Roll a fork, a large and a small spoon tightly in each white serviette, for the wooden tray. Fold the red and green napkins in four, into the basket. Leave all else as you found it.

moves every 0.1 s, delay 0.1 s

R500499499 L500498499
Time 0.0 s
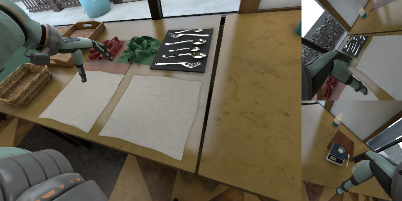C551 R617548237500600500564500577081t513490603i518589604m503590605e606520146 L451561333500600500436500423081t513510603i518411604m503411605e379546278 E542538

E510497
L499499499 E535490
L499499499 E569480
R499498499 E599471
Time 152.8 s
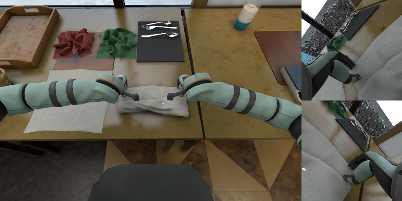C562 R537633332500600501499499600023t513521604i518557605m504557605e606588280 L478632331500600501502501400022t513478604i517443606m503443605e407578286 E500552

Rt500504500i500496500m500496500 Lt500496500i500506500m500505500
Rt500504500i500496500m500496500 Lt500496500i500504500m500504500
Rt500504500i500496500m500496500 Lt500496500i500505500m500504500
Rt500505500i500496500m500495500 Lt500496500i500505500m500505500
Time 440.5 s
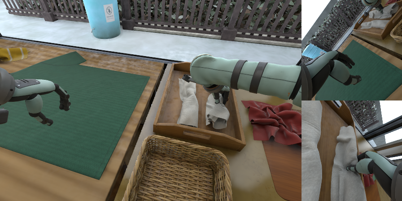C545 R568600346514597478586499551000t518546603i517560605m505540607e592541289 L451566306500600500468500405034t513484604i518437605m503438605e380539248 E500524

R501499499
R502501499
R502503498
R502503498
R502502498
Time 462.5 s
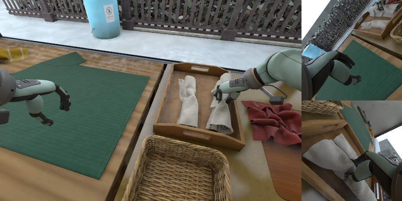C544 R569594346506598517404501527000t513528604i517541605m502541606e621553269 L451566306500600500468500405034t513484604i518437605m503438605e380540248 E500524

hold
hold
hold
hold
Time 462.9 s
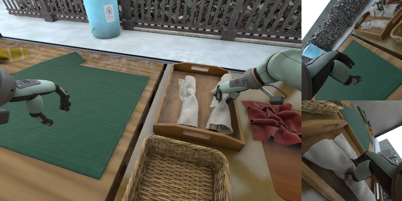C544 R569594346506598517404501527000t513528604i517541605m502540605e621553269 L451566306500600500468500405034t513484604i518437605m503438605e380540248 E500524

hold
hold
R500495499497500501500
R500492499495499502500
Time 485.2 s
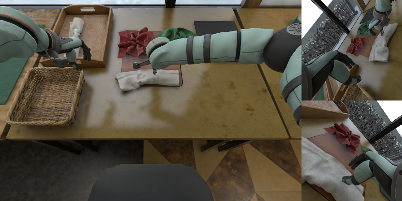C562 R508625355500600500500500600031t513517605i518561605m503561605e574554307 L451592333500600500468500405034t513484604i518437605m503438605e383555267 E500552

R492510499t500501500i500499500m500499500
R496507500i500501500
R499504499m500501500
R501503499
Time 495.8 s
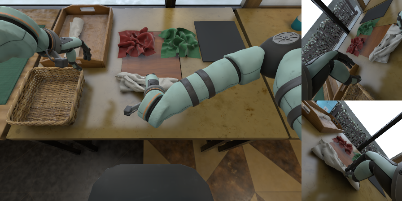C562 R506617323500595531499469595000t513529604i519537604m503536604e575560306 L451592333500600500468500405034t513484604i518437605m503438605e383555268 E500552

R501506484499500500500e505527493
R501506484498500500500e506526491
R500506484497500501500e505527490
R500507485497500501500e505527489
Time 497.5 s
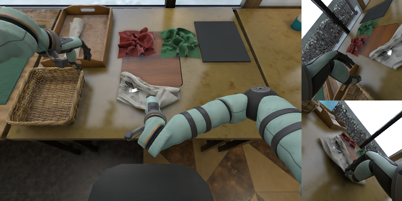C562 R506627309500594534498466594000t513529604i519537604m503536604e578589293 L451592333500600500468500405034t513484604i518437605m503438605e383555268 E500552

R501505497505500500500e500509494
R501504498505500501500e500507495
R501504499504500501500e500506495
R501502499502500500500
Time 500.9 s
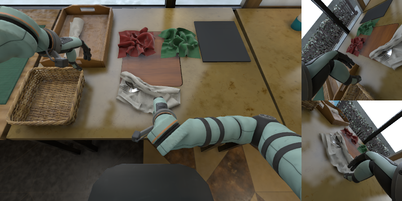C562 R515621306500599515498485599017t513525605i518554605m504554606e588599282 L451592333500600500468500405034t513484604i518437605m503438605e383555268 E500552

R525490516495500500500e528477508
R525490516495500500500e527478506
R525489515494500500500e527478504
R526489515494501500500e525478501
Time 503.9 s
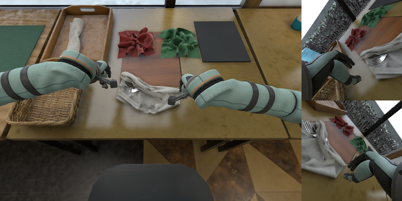C562 R535614319500600500499500600017t513525605i518554605m504554606e608582283 L466610328500600500501500400034t513484604i518437605m503438605e395571279 E500552

hold
R496500505506500500500t500495500i500505500m500505500 L506502502506499500500t500506500i500494500m500494500
R491502512512500500500t500489500i500511500m500511500 L511505506512499500500t500512500i500489500m500488500
R489503515514500500500t500484500i500516500m500515500 L513506507514500500500t500516500i500484500m500484500
R489502515514500500500t500482500i500518500m500517500 L514506506514500500500t500513500i500487500m500487500
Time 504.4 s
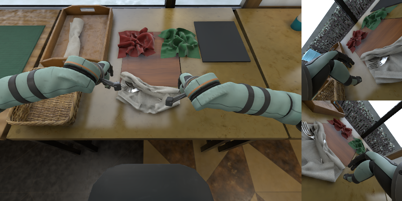C562 R532615323500599511499489599030t513518605i518561605m504561606e605585283 L469612331500599511502511401049t513491604i518430605m503430605e399576279 E500552

R489502514514499500500t500482500i500517500m500517500 L514507506514500500500t500508500
R489503514514499500500 L514507506514500500500
R489503514514500501500 L514506506514500500500
R490503514513500501500 L513507506513501500500
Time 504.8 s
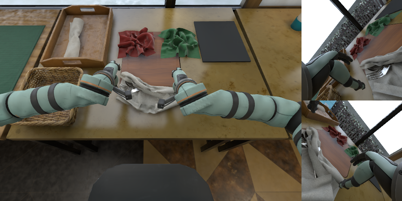C562 R527617331500595532498469595068t513499605i518580605m504580606e601588284 L475615334499595532502532405070t513502604i518419605m503420605e404584279 E500552

R494506508508500500500e494501504 L509509503508501500500
R497508502 L505510500
R498509500 L503510499
R499510499 L503510498
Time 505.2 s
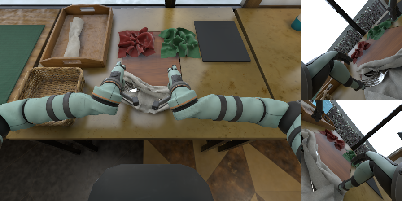C562 R525620334500591540498460591070t513498605i518580605m504581606e599589284 L478620336499591541501541409070t513502604i518419605m503419605e406588278 E500552

R500509496 L501510497
R501508493 L500508496
R502507493 L500506495e500501499
R502507492 L499506494e500501499
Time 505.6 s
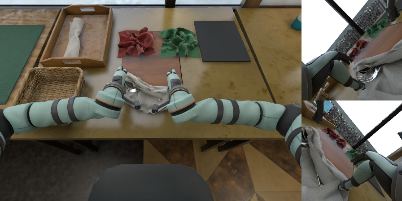C562 R525625332500591540498460591070t513498605i518580605m504581606e600591282 L479624335499591541501541409070t513502604i518419605m503419605e407589277 E500552

R503505490 L498505491e498502497
R504502487 L497503488e497503495
R505501486 L497501487e497503494
R505501486 L497501487e497503493
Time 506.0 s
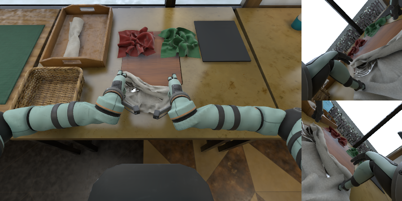C563 R526627328500592540498460591070t513498605i518580605m504581606e602593279 L478626331499591541501541409070t513502604i518419605m503419605e405591274 E500552

R505500486 L497501486e497503493
R505500486 L497500485e497503493
R504499485 L497499484e496504493
R504499485 L497499485e496503492
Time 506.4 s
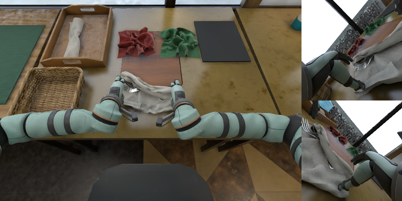C562 R529628322500591540498460591070t513498605i518580605m504581606e604594276 L477627325499591541501541409070t513502604i518419605m503419605e403592271 E500552

R505499486 L496499485e496503492
R505499485 L496499485e496502492
R505499485 L497499485e497503493
R505499486 L497498485e497503492
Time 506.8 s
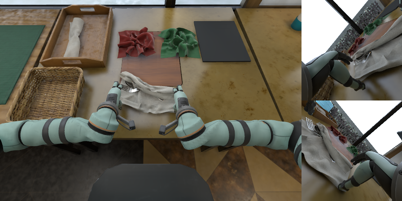C562 R531628316500591540498460591070t513498605i518580605m504581606e606596272 L475627319499591541501541409070t513502604i518419605m503419605e401594267 E500552

R505499486 L497499485e497503492
R504499485 L496499484e496503492
R505499485 L496499485e496502492
R505498487 L497498486e497502492
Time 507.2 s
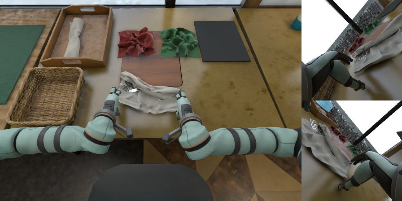C562 R533628310500591540498460591070t513498605i518580605m504581606e609597269 L474627312500591541501541409070t513502604i518419605m503419605e399595263 E500552

R503493491 L498493490e498500496
R502488496 L498488495
R501486499 L498486498
R501487499e500498503 L498487499
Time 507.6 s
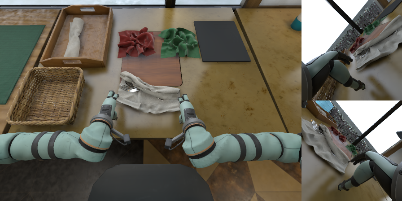C562 R534625307500591540498460591070t513498605i518580605m504581606e610597267 L473624309500591541501541409070t513502604i518419605m503419605e398595262 E500552

R500491498e500497503 L499491499
R500496499e500499501
hold
hold
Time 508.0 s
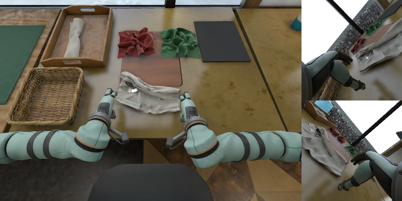C562 R534622307500592540498460591070t513498605i518580605m504581606e610597268 L472622309499591541501541409070t513502604i518419605m503419605e398595262 E500552

hold
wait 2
R499499499
hold
hold
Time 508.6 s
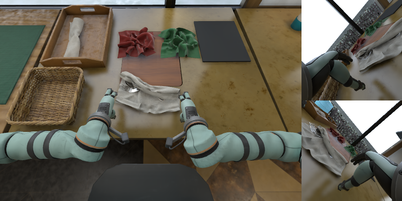C562 R534622307500591540498460591070t513498605i518580605m504581606e609597268 L472622309499591541501541409070t513502604i518419605m503419605e398595262 E500552

hold
R502493507496500500500 L497493507496500500500
R503487515491500500500 L494487514491500500500
R503484518489500500500 L493485517489500500500
R504485517489500500500e501486516 L493485517489500500500e497482516
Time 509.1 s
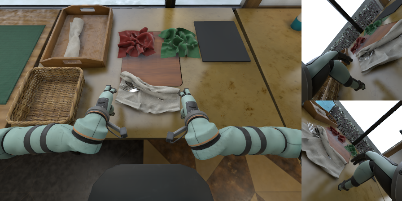C562 R535619311500595532498468595070t513498605i518580605m504581606e609594271 L471619313500595532501532405070t513502604i518419605m503419605e397590266 E500552

R504485516490500500500e501484516 L493485516490500500500e497480517
R504485516490500500500e500485515 L493484516490500500500
R504485516490500500500e499484515 L493484516489500500500
R503486515490500500500 L493486515490500500500
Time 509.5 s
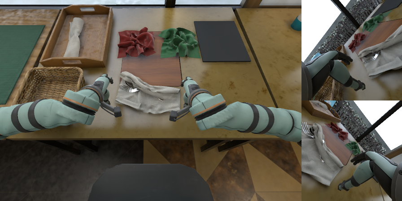C562 R536613318500599516498484599070t513498605i518581605m504581606e610587278 L467613320500599516501516401070t513502604i518419605m503419605e395581272 E500552

R502490509494500500500 L496491509494500500500
L499496502
hold
hold
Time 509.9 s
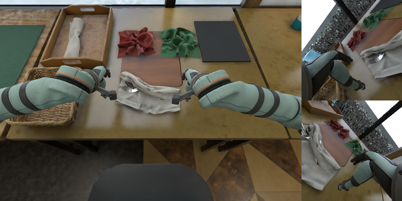C562 R537611321500600509498491600070t513498605i518581605m504581606e609585280 L466610323500600509501509400070t513502604i518419605m503419605e395578274 E500552

hold
hold
R498501499499500500500t500504500i500495500m500495500 L502500499500501500500t500494500i500506500m500505500
R497503498t500510500i500489500m500490500 L504502499499503500500t500488500i500511500m500511500
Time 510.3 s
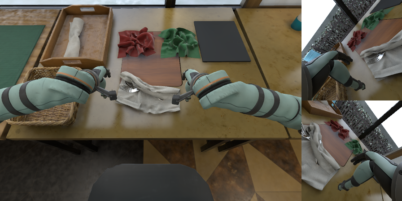C562 R537611321500600509498491600070t513498605i518580605m504580606e609585280 L466610323500600509501509400070t513502604i518419605m503419605e395579274 E500552

R497503497t500510500i500488500m500489500 L504504499499504500500t500488500i500512500m500512500
R497503497499499500500t500510500i500489500m500488500 L504503499500504500500t500488500i500512500m500512500
R497503497t500510500i500488500m500488500 L504503499500504500500t500489500i500512500m500512500
R496503497t500510500i500488500m500487500 L505504499499504500500t500489500i500512500m500512500
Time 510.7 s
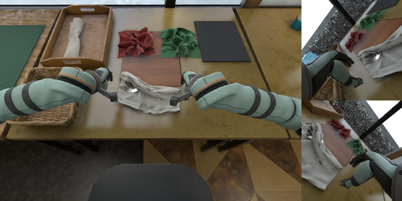C562 R536613321500600507498493600045t513509605i518567605m504567606e608586280 L468612323500600508495508400042t513488605i518434605m503433606e395579274 E500552

R496503497499500500500t500510500i500487500m500487500 L505503500499504500500t500490500i500512500m500513500
R497503497t500510500i500494500m500494500 L504503500499504500500t500490500i500505500m500506500
R497504498499499500500t500508499i500496499m500497499 L504503499499504500500t500497500i500505500m500505500
R497504498499499500500t500505499i500495499m500496499 L505503499500504500500t500497500
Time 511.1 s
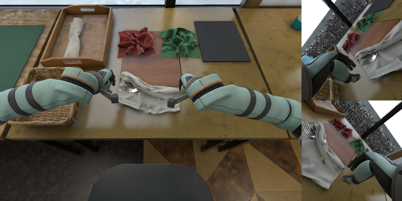C562 R534615320500600506497494600021t513521605i518554606m504554606e607588280 L470615323500600506489506401018t513476605i518446606m503446606e396580274 E500552

R497503497499499500500t500502500i500498500m500497500 L505503499500504500500t500499499i500503499m500502499
R497503497i500501500m500499500 L504504499499504500500t501494498i500505498m500503498
R497503497499500500500t500506499i500498499m500498499 L504504499499504500500t500499500i500501500m500501500
R497503497t500502500i500500501m500500499 L505503499500504500500t500496499i500503500m500502500
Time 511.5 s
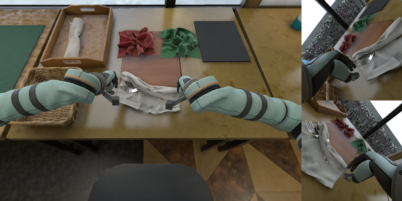C562 R533617319500600504496496600015t513524605i518552605m504552605e606589280 L472617323501600505483505402011t513473604i518450604m503449604e396581274 E500552

R497503498499499500500t500503499i500499500m500499500 L505503499500504500500t500493498i500504499m500503499
R497503498t500507498i500496499m500498500 L504503499499504500500t501490497i500506498
R497503497499500500500t500500501i500501500m500500501 L504503500499504500500t500503502i500497501m500498501
R497504497499500500500t500498501i500501501 L504504500499504500500t499506502
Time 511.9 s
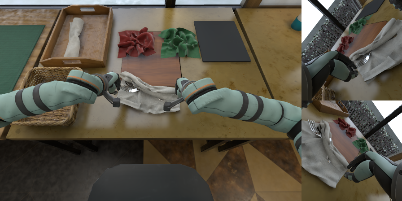C562 R531619318500600503495497600007t513530603i518549605m504550605e604590280 L474619323501600504477504403000t514466602i518454603m503452604e397581274 E500552

R496506498 L504506499m500497501
R496509499i500501500m500501500 L505508499
R496510499 L505510499i500499500
R495510499 L505510499
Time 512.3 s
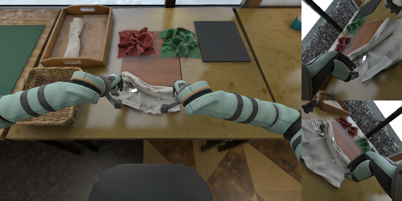C562 R530623318501600502495498600012t513527605i518551605m504551605e603592279 L476623323501600503474503403012t513473604i518449605m503448605e399584274 E500552

R495509499 L505509499
R496509499 L504509499
R498508499 L502508499
R499506499 L501506499
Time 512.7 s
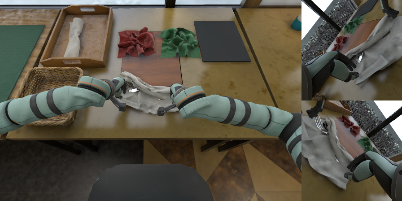C562 R528628318501600502495498600013t513527605i518552605m504552605e601594278 L477627323501600503474503403012t512473604i518449605m503448605e400587274 E500552

R500505499 L501505499
R500505499 L500505499
R500505499 L500505499
R500505499 L500505499
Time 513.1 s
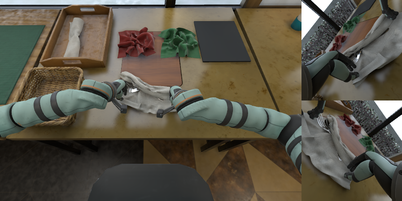C562 R528631318501600502495498600013t513527605i518552605m504552605e601595277 L477630324501600503474503403012t512473604i518449605m503448605e401588273 E500552

L500503499
hold
hold
hold
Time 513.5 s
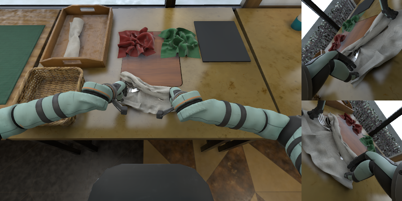C562 R528632318500600502495498600013t513527605i518552605m504552605e602595277 L477632323501600503474503403012t512473604i518449605m503448605e401588272 E500552

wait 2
R500500499 L500499499
L500500499
R501500499
L501500500
L501501500
Rt499500500 L500501499
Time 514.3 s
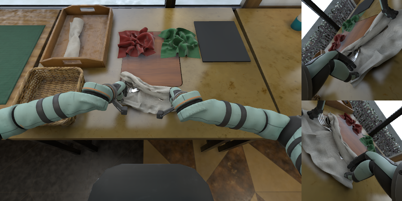C562 R528632318500600502495498600012t513527604i518552605m504552605e602595277 L478632324501600503474503403012t512473604i518449605m503448605e401589273 E500552

Lt501500501
R500500500
Lt501501501
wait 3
Lt502502500
Rt499499500
hold
Lt502502501
hold
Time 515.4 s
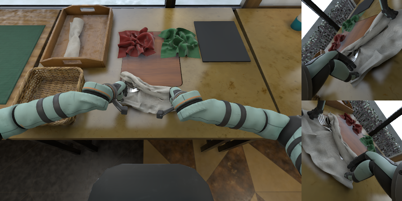C562 R528632318500600502495498600012t513527604i518552605m504552605e602595277 L478632324501600503474503403012t513473605i518449605m503448605e401589273 E500552

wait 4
Lt502503501
hold
hold
Rt500496501i500503500m500503500 Lt502505500i500497500m500498500
R500500498t500489501i500509500m500509500 L500501498t502512500i500492500m500492500
R500501497t500481500i500514500m500514500 L499501496t502520499i500487500m500487500
R501501496t500474499i500517500m500516500 L499500496t501527499i500483500m500484500
R501501495t501469497i500517500m500518500 L499500496t501531497i500482500m500483500
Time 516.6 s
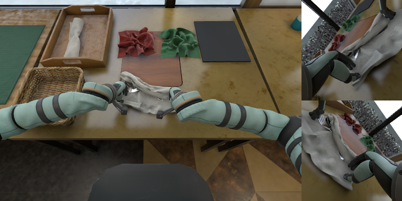C562 R528632317500600502495498600032t512518605i518562605m504562605e602595277 L477632323501600503474503403031t515482604i518439605m503439605e401589272 E500552

R500501495t501467495i500518500m500518500 L499501495t500533495i500482500m500480500
R500500495t501473494i500513500m500514500 L499500495t501528494i500487500m500477499
R500500495500500501500t501490498i500509500m500511500 L500499496i500489499m500488499
R500500496t499507502i500503499m500507499 L500500497t499499501i500496499m500496499
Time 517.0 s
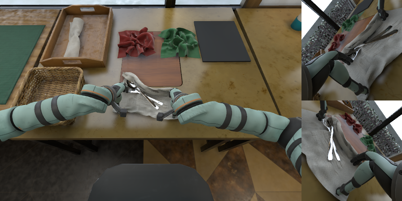C562 R528633316500600502495498600081t514483600i518583606m503581606e602596276 L477632321501600503474503403081t515518600i518419606m503415605e400589271 E500552

R500500496t499512504 L499500496t497489504i500499500m500503501
R500500496t499511503m500501500 L499500496t497486504
R500499496t500512503i500497501m500496501 L499501496
R500500496t500513503i500495502m500494501 L499502496t499493502
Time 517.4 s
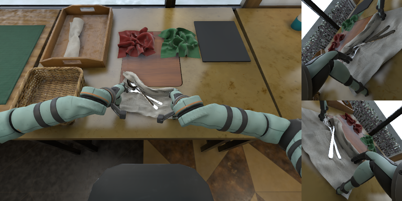C562 R528633314500600502495498600081t513492604i518584605m503586605e602597275 L477633320501600504474504403081t513509603i518416605m503414605e400589270 E500552

R500501496t500509501i500497501 L499502496t500494501m500503500
R501501497t500505501i500499500m500498500 L499502496500501500500t500495501m500503500
R501501497t500502501i500501500 L499502496
R500501497t500501500 L499502496
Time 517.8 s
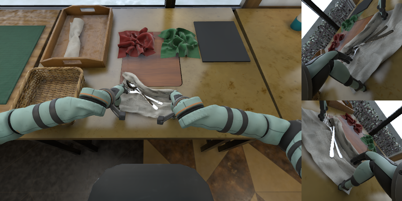C562 R528633313500600502495498600070t513498605i518580606m503581606e602597275 L476633319501600503473503404076t513504604i518416605m503417605e399589270 E500552

R500501496i500501500 L499502496m500499500
R500501495 L499501496m500499500
R500501495 L498501495t500501500
R500500495t500498500 L498501495t500503500
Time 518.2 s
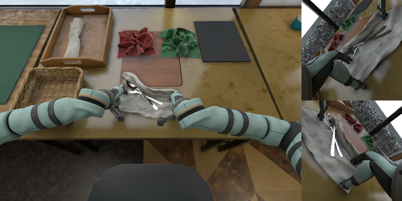C562 R528633312500600501495499600069t512500605i518582606m503582605e602598274 L476632318501600502473503404072t513501605i518416605m503416605e398589269 E500552

R500500496 L499500495
R500500496500500500500 L499501495t499505500
R501500495 L499500496
R501500496 L499500496t500504499
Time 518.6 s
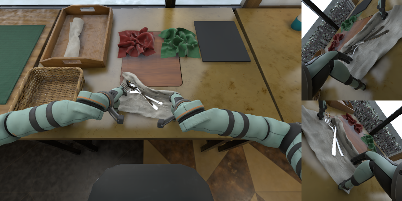C562 R528632310500600501495499600070t512499605i518582606m503581605e603598273 L475632316501600503473503404075t513503605i518416605m503416605e398589268 E500552

R500500497t501499500 Lt500503499
hold
hold
hold
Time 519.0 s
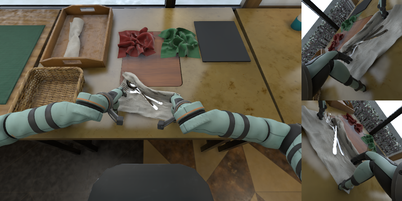C562 R528632309500600501495499600071t512498605i518582606m503581605e603598273 L475633316501600503473503404077t512506604i518416605m503416605e398589267 E500552

R500495499 L500495499
R500491499 L500490499
R500488499501500500500 L500487499t501500500
R500487499 L500487499t500499500
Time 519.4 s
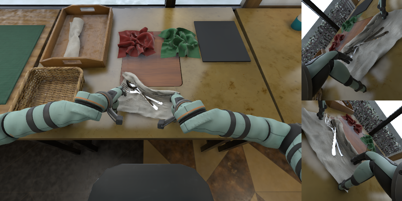C562 R528630309500600501495499600071t513498605i518582606m503581605e602598273 L475629315501600503473504404078t512506604i518416606m503416605e397588268 E500552

R501487499t500497499i500502499m500502500 L501487499
R501487499 L500487499500499500500
R503485499 L498485499499497501500
R504483500500502500500 L496483500499494501500
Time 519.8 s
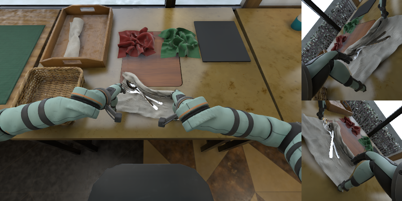C562 R529624309500600502495498600075t513496604i518583605m503583606e602598274 L475624315500600503475503403077t512505604i518416606m503416605e397586270 E500552

R505482499499503499500e499497506 L495482500498493500500
R505483499 L495483499498494500500
R503489499500501500500 L497489499499496501500
hold
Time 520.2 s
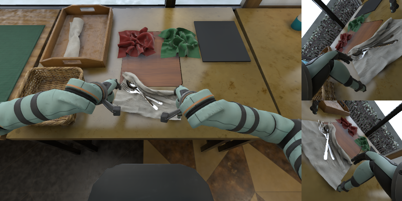C562 R530618309500600501498499600076t513495604i518584605m503583605e601597275 L473618315500600501484501401077t512505604i518416606m503416605e397584272 E500552

R501499499
hold
R500499500t500504500i500497500m500498500 L500499501500501500500t500496500i500502500m500503500
R497500501501503500500t500510500i500491500m500492500 L501499509502503499500t500490500i500508500m500508500
R495502503502506500500t500513500i500488500m500489500 L501499518504505498500t500487500i500511500m500512500
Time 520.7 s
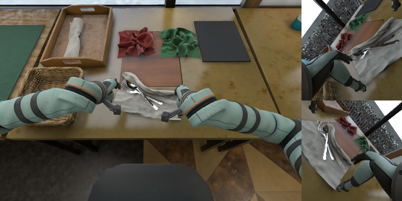C562 R530618310500600501499499600072t513497604i518582605m503582605e600597275 L473618316500600501483501401073t513503604i518418606m503418605e397584272 E500552

R494503504503507499500t500513500i500488500m500488500 L501499522505507498500t500487500i500510500m500512500
R494502503504508499500t500513500i500488500m500488500 L502499523506507499500t500487500i500510500m500512500
R494502503504508500500t500512500i500488500m500488500 L502498522506507499500t500487500i500511500m500512500
R494502503504507500500t500503500i500495500m500494500 L501498522506507498500t500489500i500511500m500512500
